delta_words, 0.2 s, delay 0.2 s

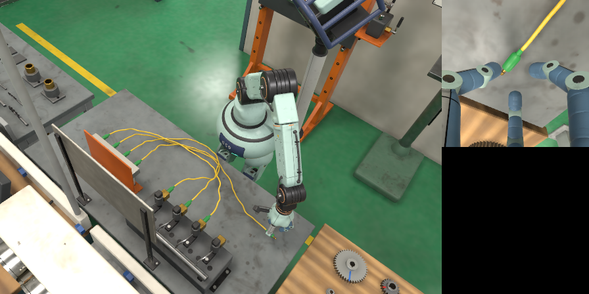R 324 1214 590, 0 100 -1, 61 1 79, 38, tips 0 -27 146, 23 13 146, -23 13 146. Base. Camera 2117, 8 78 62, 100 -10 0

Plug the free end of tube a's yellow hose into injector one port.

R down 10 away 1 tipaway 0 close 1t500500500i500500500m500500500 B500500500
